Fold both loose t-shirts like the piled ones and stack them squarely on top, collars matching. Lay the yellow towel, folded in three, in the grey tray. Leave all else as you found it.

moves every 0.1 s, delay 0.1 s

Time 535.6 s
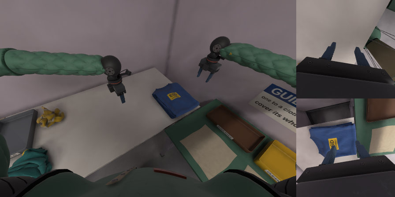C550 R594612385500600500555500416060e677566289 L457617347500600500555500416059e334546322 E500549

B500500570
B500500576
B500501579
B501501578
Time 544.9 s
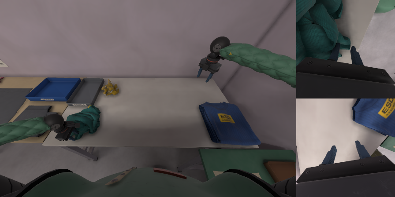C549 R595612386500600500555500416060e678566291 L371679314500600500496500400033e301559231 E500549

L500506500500500501500
L500512500500499501500
L501509500
L501503500
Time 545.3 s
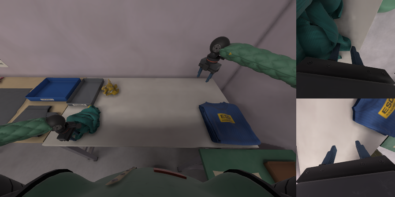C550 R595612386500600500555500416060e678566290 L371683314499600500497500400033e301559234 E500549

hold
hold
hold
hold
L500500499
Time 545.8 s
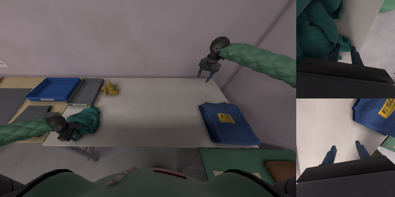C549 R595612386500600500555500416060e678566291 L371683314499600500497500400033e301559234 E500549

L500501499
hold
L501501499
hold
L500501499
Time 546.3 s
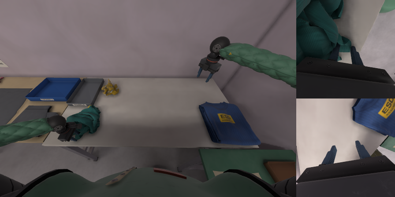C549 R595612386500600500555500416060e678566291 L371684314499600500497500400033e301560235 E500549

hold
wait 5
L500501499500500500493
L500501500
L500501501500500500490
